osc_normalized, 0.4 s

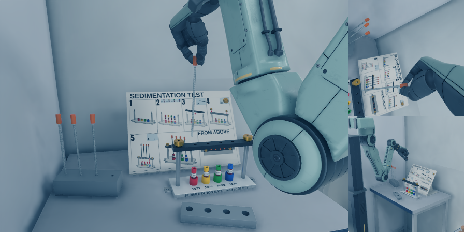R 583 -3 380, 29 -45 -85, 93 35 13, 0, tips 20 44 148, 21 71 150, 8 54 76, -14 48 69. Base. Camera 57 292 394, 88 -39 -27, -40 -92 2

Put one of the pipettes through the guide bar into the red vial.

[-0.051, -0.041, -0.068, -0.002, 0.004, 0.030, 1.00, 0.000, 0.000, 0.000, 0.000, 0.000, 0.000, 0.000, 0.000, 0.000, 0.000, 0.000, 0.000, 0.000, 0.000, 0.000]
